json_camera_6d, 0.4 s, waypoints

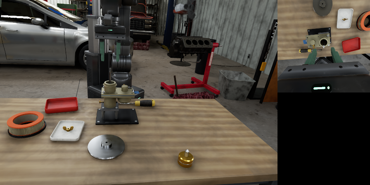R -112 -135 747, -6 92 38, -99 -1 -14, 47. Base. Camera 439, 7 -92 -39
{"arm": {"position": [-0.112, -0.135, 0.747], "rotation": [0.131, 0.382, -0.915, -0.989, -0.007, -0.145], "gripper": 0.047}, "base": [0.000, 0.000, 0.000]}

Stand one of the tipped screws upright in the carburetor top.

{"arm": {"position": [-0.112, -0.135, 0.746], "rotation": [0.131, 0.390, -0.911, -0.990, -0.002, -0.143], "gripper": 0.001}, "base": [0.000, 0.000, 0.000]}
